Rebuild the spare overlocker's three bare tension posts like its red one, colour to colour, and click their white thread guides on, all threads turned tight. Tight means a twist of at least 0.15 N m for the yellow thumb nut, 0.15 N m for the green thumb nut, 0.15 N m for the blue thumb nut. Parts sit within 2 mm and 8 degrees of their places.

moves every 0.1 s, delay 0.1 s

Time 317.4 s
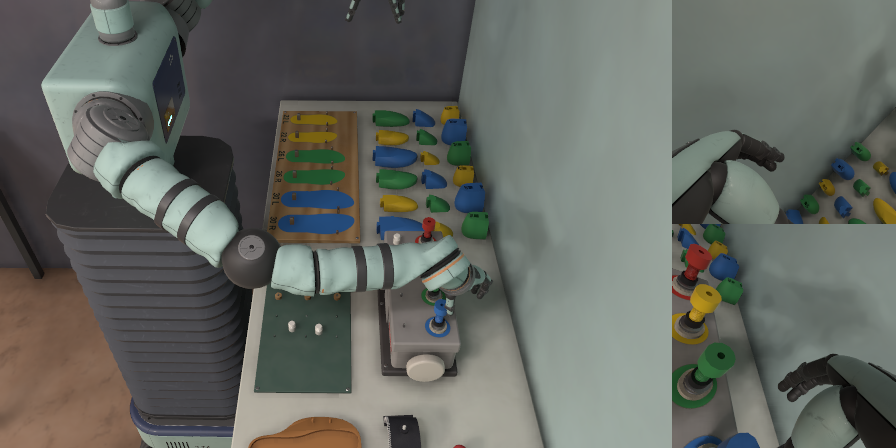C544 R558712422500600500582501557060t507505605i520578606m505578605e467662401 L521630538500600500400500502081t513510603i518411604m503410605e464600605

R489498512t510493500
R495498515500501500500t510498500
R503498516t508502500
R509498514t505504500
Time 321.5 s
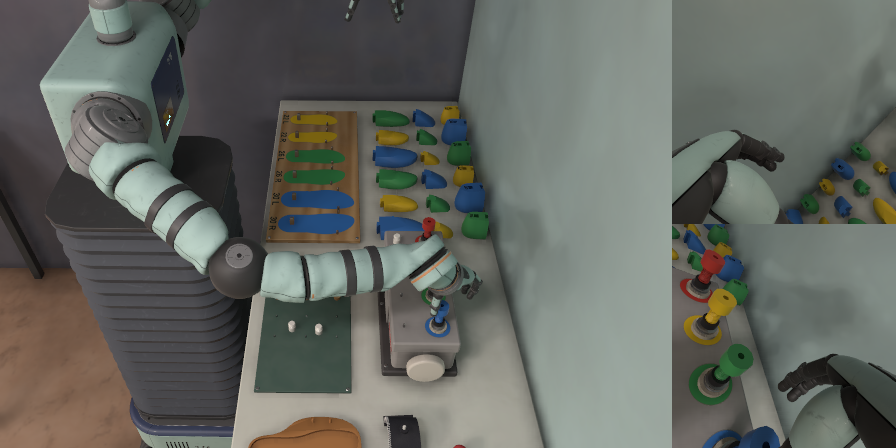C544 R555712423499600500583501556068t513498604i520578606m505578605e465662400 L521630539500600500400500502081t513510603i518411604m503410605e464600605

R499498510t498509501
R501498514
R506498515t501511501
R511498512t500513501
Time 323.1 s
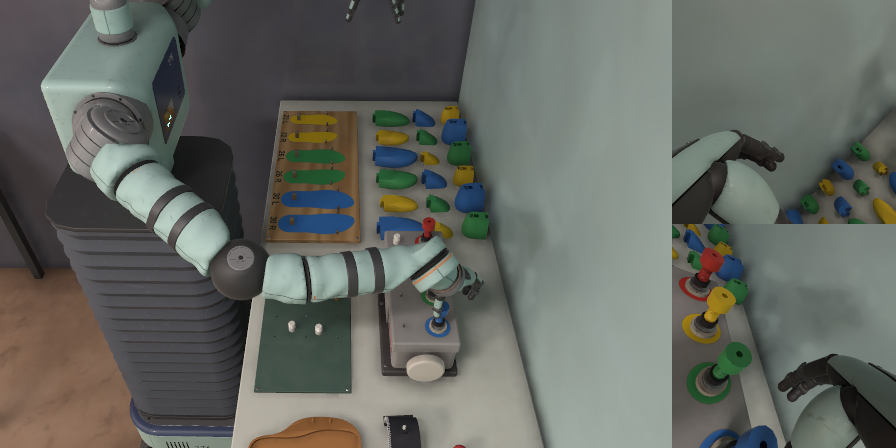C544 R555713424500600500583500556070t511496604i520578606m505578605e465662399 L520630538500600500400500502081t513510603i518411604m503410605e464600605

R506498515t506502500
R511498511t504504501
R513499506t500505501
R513498499t496506501
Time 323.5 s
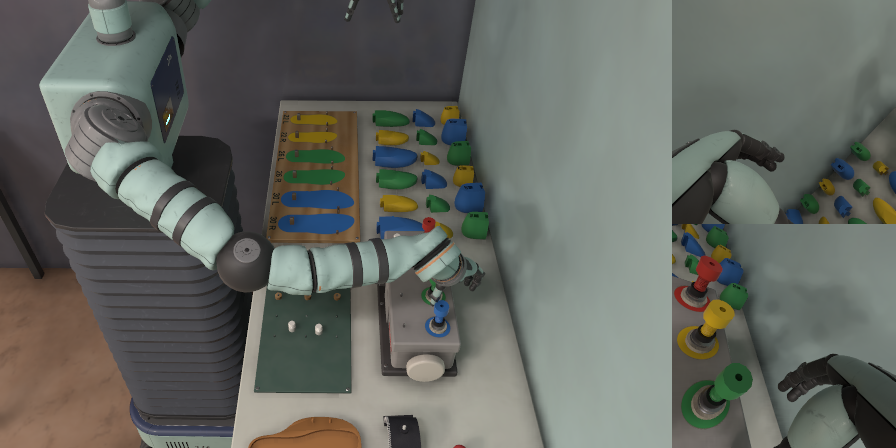C544 R559713429499600500583501556071t521495604i520578606m505578605e469662405 L521630539500600500400500502081t513510603i518411604m503410605e464600605

R510498493t493507501
R504499489
R497499486t490502500
R491499486t491499499
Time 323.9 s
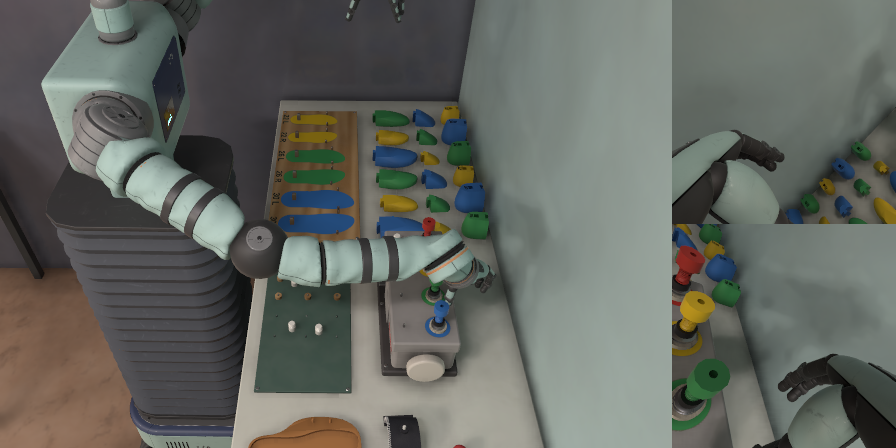C544 R562712425499600500583501556058t517507605i520578606m505578605e471661407 L521630539500600500400500502081t513510603i518411604m503410605e464600605

R486500488t492494499
R484500493t495490499
R484499500t500487499
R486498507t504487499
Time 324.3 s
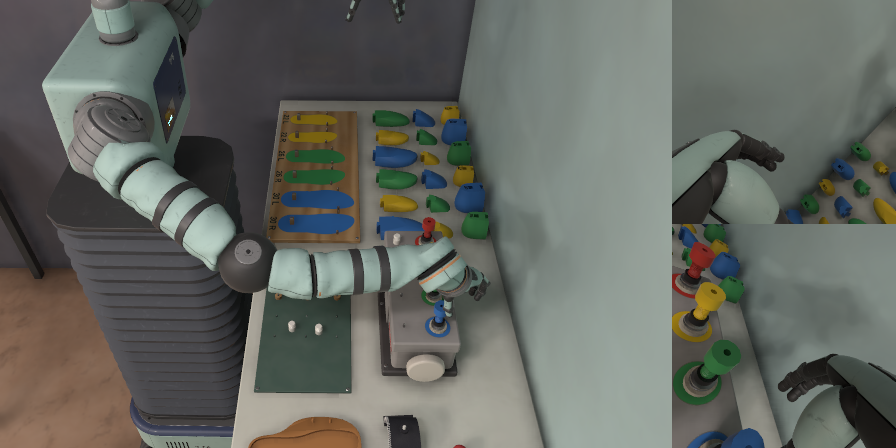C544 R557713422500600500583500556058t503508604i520578606m505578605e466662401 L521630538500600500400500502081t513510603i518411604m503410605e464600605

R490499512t509486500
R493498515t512491500
R493498516t512498501
R492498508t508502501
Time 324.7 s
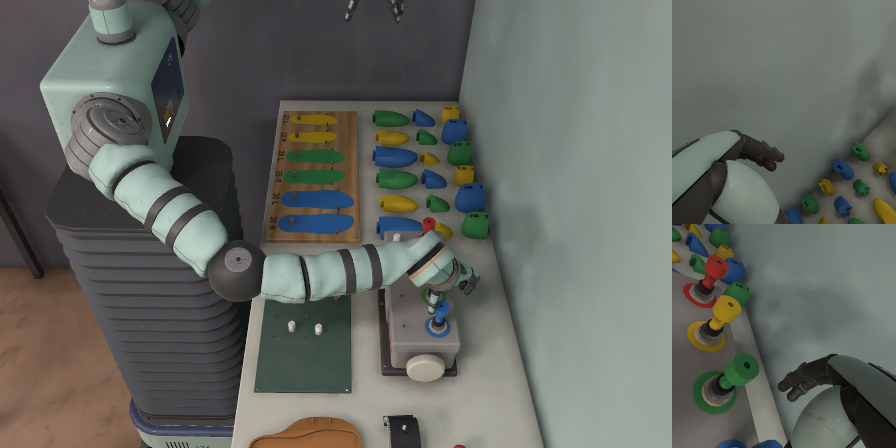C544 R553713427500600500583500556072t513493603i520578606m505578605e464663399 L520630539500600500400500502081t513510603i518411604m503410605e464600605

R491499495t501505501
R491499484500495500500t498506501
R491499478500485500500
R493499482500479500500t498503500
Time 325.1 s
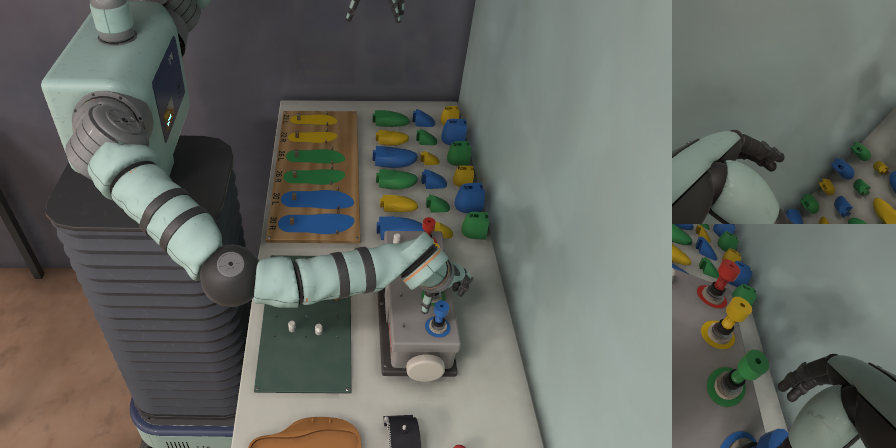C544 R550713422500600499577501564067t514499604i520578606m505578605e462663396 L521630539500600500400500502081t513510603i518411604m503410605e464600605

R497499493500478500500
R499498500500483500500
R499498502500491500500
hold
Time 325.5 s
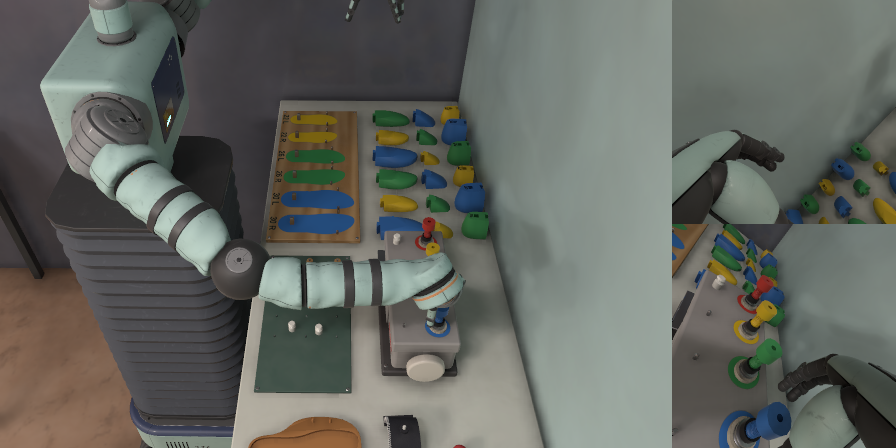C544 R550713420500600500558500581065t513500604i520578606m505578605e466663401 L521630539500600500400500502081t513510603i518411604m503410605e464600605

hold
hold
hold
Rt500504500i500498500m500497500
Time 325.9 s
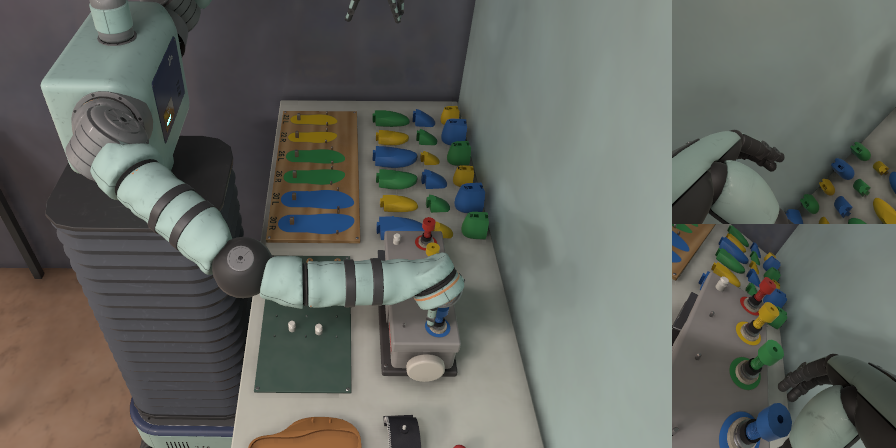C544 R549713420500600500558500581065t513500604i520578606m505578605e466663401 L521630539500600500400500502081t513510603i518411604m503410605e464600605

Rt500509500i500493500m500492500
Rt500513500i500489500m500488500
Rt500512500i500489500m500488500
Rt500511500i500489500m500488500
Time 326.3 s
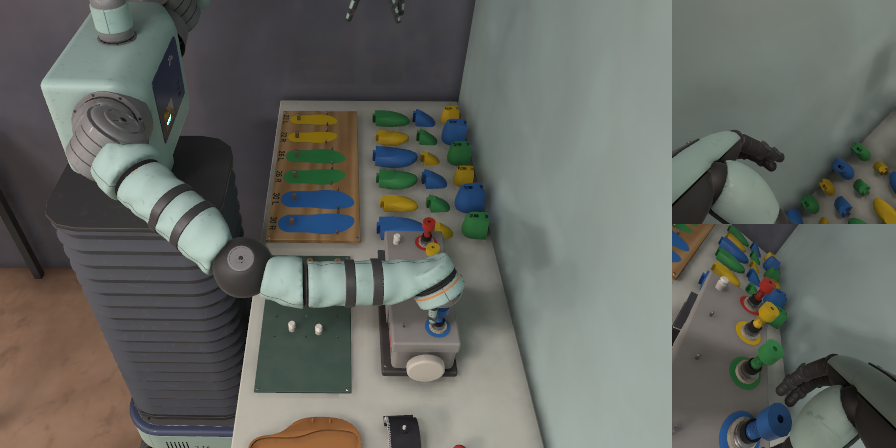C544 R550713420500600500558500581044t513511604i520569606m505567606e466663401 L521630539500600500400500502081t513510603i518411604m503410605e464600605

Rt500510500i500488500m500488500
Rt500509500i500487500m500488500
Rt500509500i500494500m500494500
Rt500503500i500494500m500495500
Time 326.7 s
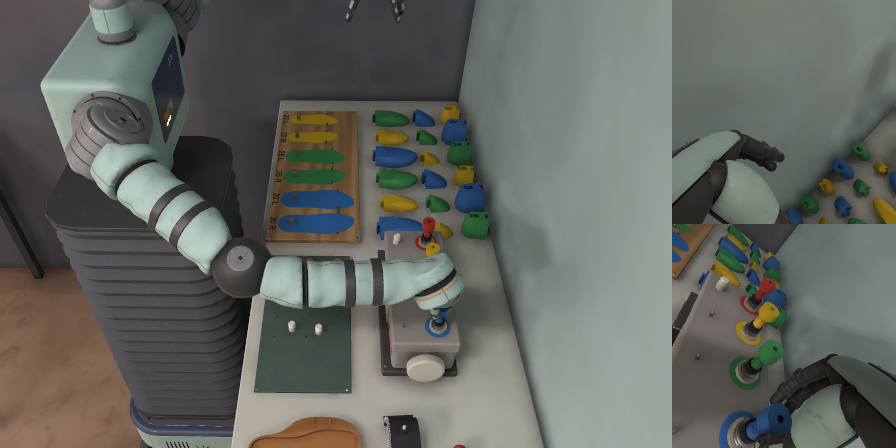C544 R550713420500600500558500581022t513521605i520556606m505555606e466663401 L521630539500600500400500502081t513510603i518411604m503410605e464600605

Rt500504499i499496499m500496498
Rt501516495i499490497m500490496
Rt503527489i498486495m499485493
Rt503530487i498485494m499485492
Rt502528489m499485493
Rt500521493i498488496m500487495
hold
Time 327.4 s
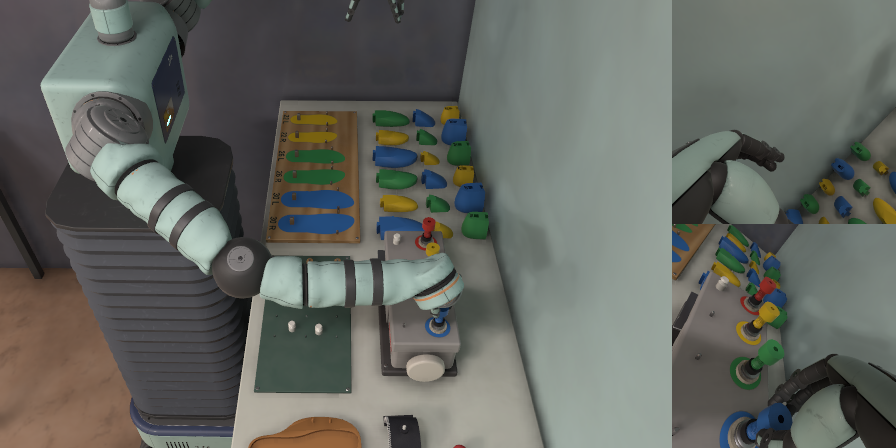C544 R550713420500600500558500581018t514523604i520553605m504553606e466663401 L521630539500600500400500502081t513510603i518411604m503410605e464600605

Rm501488495
hold
hold
hold
R498498500500502500500t501525491i498487496m499486494
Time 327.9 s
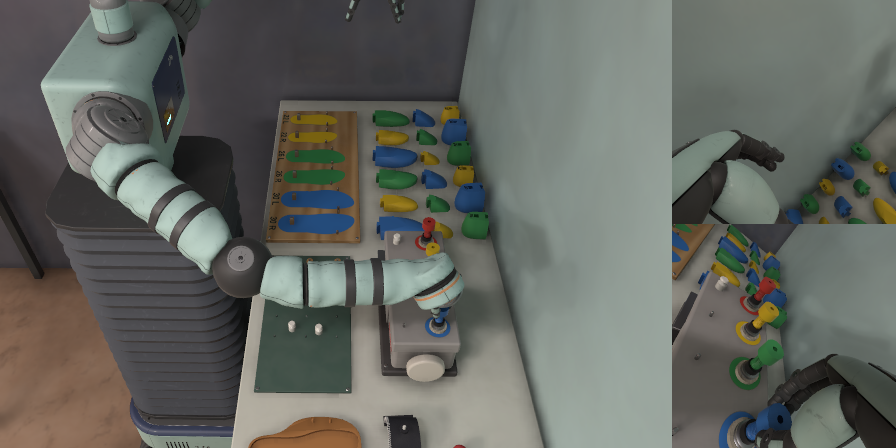C544 R550713420500600500558500581018t514523604i520553605m506553606e466663401 L521630539500600500400500502081t513510603i518411604m503410605e464600605

R498498500500510500500t501528489i497486495m499485493
R499498500500518500500t502531487i497484494m499483492e490497487
R499498500500524500500
R499498500500529500500
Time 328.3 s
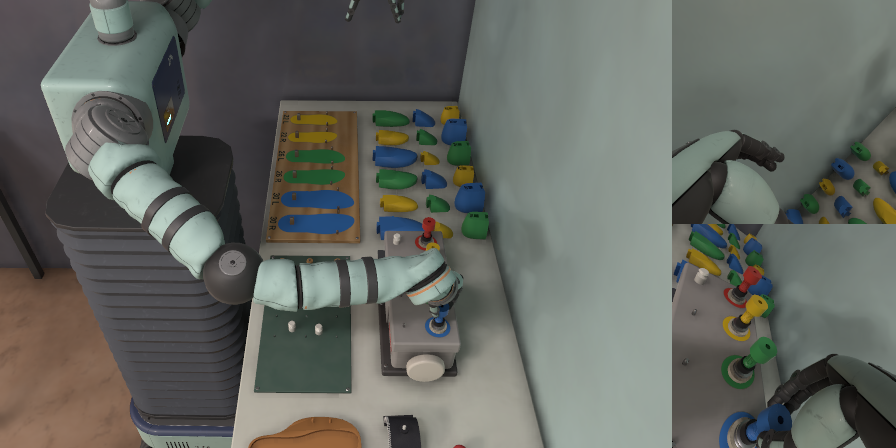C544 R550713420499600500576501564017t511523604i521552605m507554606e461662396 L520630539500600500400500502081t513510603i518411604m503410605e464600605

R499498499500532500500t505529488i497487495
R499498499500533499500t507527489i497489496m497484493
R499498499500534499500t508524490i497490496m497485493
R499498499500534500500t508523492i498491497m498486494
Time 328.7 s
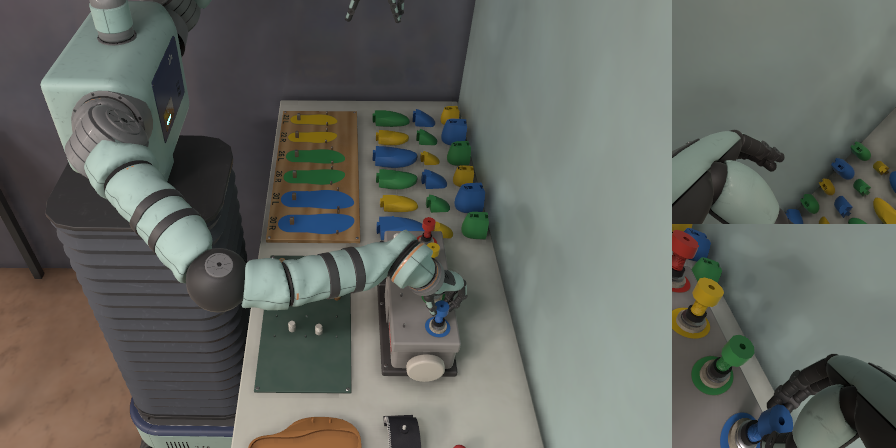C544 R550713420500600500598500521017t509523604i520551605m505554606e458659391 L521630539500600500400500502081t513510603i518411604m503410605e464600605

R499498498500532500500m499485493
R499498498500530500500t509525490i498489496m499484492
R499497499500527500500m498483492
R499497499499523500500t510525490
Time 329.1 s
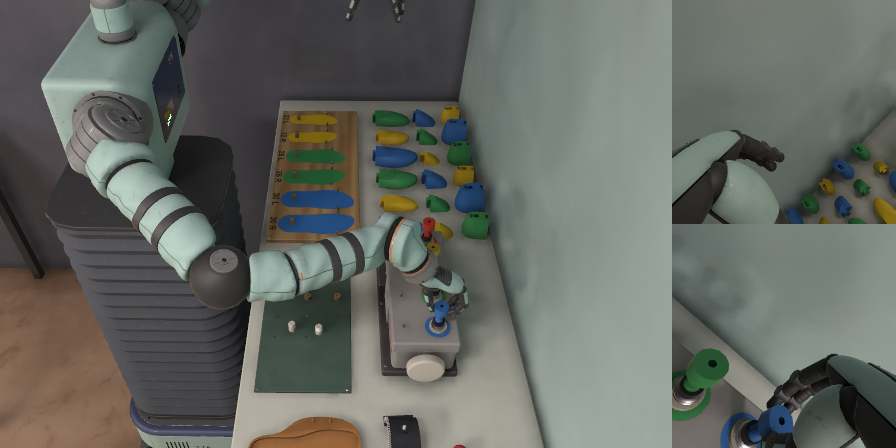C544 R550713420500600500597500476017t509523604i521551605m505555606e460659393 L521630539500600500400500502081t513510603i518411604m503410605e464600605

R498498498499514500500t510526490m499483492
R498497498
Rt511527489i497488495
R498498499500501500500
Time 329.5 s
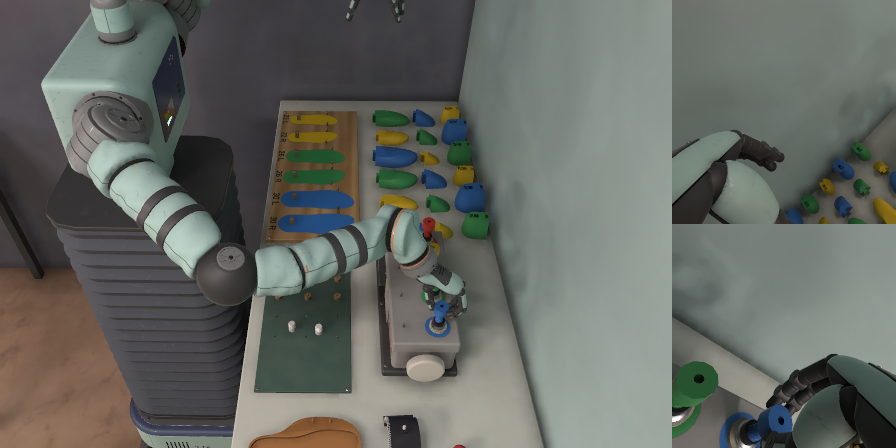C544 R550713420500600500594500465017t510523604i521551605m505554606e461660394 L521630539500600500400500502081t513510603i518411604m503410605e464600605

hold
hold
R499497500500511500500t511526489
R499497500500523500500
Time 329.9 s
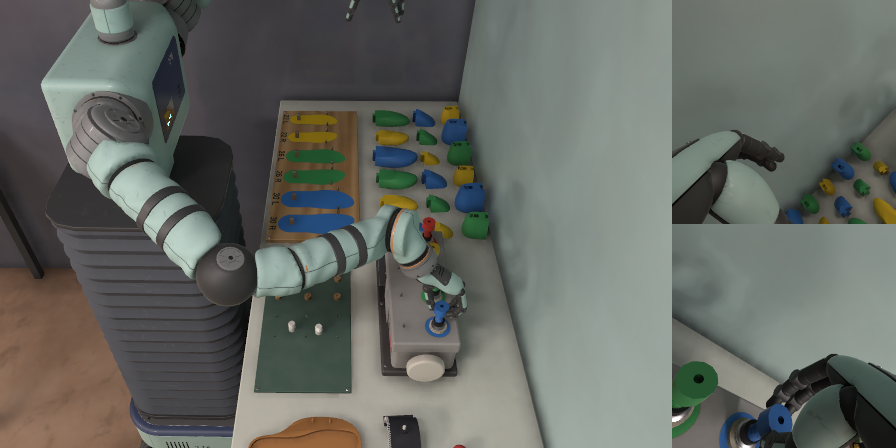C544 R550713420500600500591500459017t509523604i521551605m505554606e462660395 L521630539500600500400500502081t513510603i518411604m503410605e464600605

R499498499500527500500
R499497500500525500500t513527489
R498497500500516500500
hold
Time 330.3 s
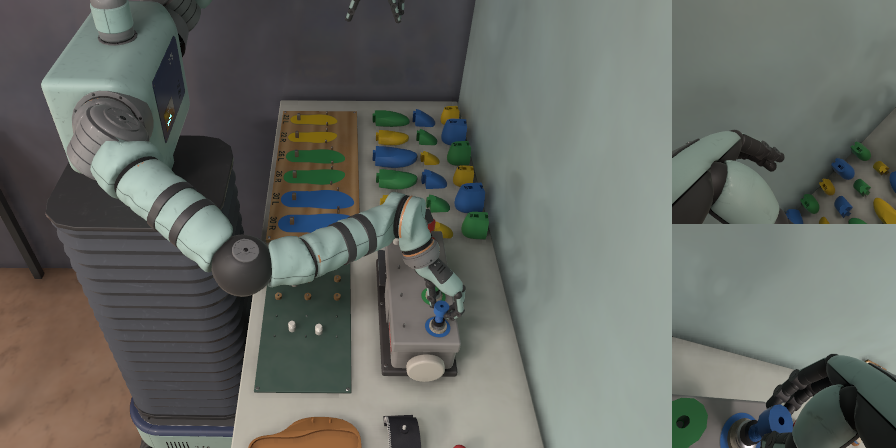C544 R550713420500600500573500431017t509523604i521551605m505555606e466662401 L521630539500600500400500502081t513510603i518411604m503410605e464600605

hold
Rt515527488m499482491
R498497499500503500500
R498498499500512500500
